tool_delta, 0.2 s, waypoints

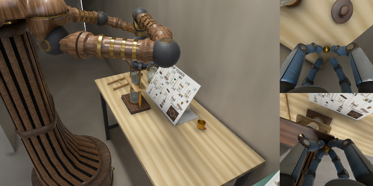R 3 569 1099, 0 100 -1, -1 -1 -100, 23, tips 0 -21 179, 21 0 180, 0 22 179, -21 0 179. L 85 869 1666, 0 100 0, -92 0 -40, 41, tips 0 30 179, 30 0 179, 0 -30 179, -30 0 179. Base. Camera 1642, 0 58 82, 100 0 0

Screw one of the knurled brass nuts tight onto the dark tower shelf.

R500500501500500544483t500509496i487500494m500490494r512500494 L500501501500500500501t500500500i500500500m500500500r501500500 B500500500
